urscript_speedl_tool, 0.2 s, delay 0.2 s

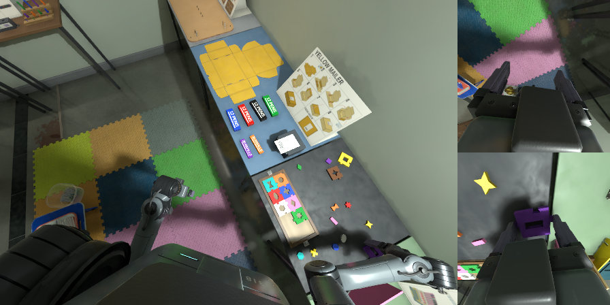R 660 788 -207, 0 100 0, 53 0 -85, 76. L -228 776 58, 0 100 0, 96 0 -29, 94. Base. Camera 834, 0 95 31, 100 0 0

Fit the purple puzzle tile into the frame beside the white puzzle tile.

speedl(in_tool([-0.143, -0.167, 0.001, -0.01, 0.00, 0.08]), a=5) # right
rq_move(75) # right
speedl(in_tool([0.000, 0.000, 0.000, 0.00, 0.00, 0.00]), a=5) # left
rq_move(0) # left
set_base([0.000, 0.000, 0.00])
